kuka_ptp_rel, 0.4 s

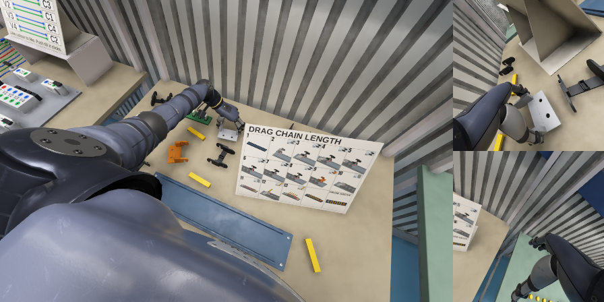R joints 92 98 -81 120 -100 65 -155, 441 -440 422, 0 0 -100, 100 0 0, 96, tips 15 -12 123, 21 106 124, 4 106 125, -13 107 122, -28 104 102. L joints 37 30 -27 42 79 -69 -90, 569 324 44, 0 0 -100, -32 95 0, 85, tips 15 2 125, 24 -98 125, 6 -98 125, -9 -40 59, -21 -40 54. Torso joints 924. Base. Camera 108 37 759, 43 28 -86, 55 -84 0

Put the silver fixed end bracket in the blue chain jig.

R: PTP_REL {A1 -0.04, A2 -0.14, A3 -0.05, A4 -0.20, A5 -0.01, A6 -0.05, A7 -0.05}
L: PTP_REL {A1 -11.72, A2 10.85, A3 1.39, A4 25.80, A5 4.23, A6 -10.11, A7 0.41}
L: GRIP(70.6)
L: SET_ring({ring_x 0.1, ring_y -0.9, ring_z -0.7})
L: SET_little({little_x -0.3, little_y -0.8, little_z -1.2})
